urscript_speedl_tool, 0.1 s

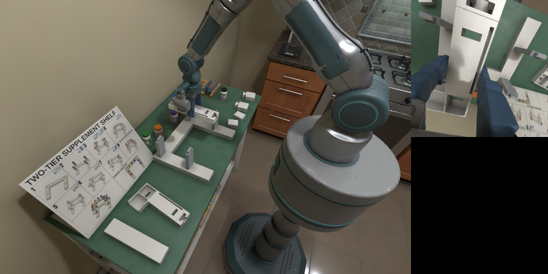R -38 639 756, 0 100 1, -42 0 -91, 57. Base. Camera 844, 3 72 69, 100 -4 0

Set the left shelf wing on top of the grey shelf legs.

speedl(in_tool([0.002, 0.243, -0.005, 0.00, 0.00, 0.00]), a=5)
rq_move(120)
set_base([0.000, 0.000, 0.00])
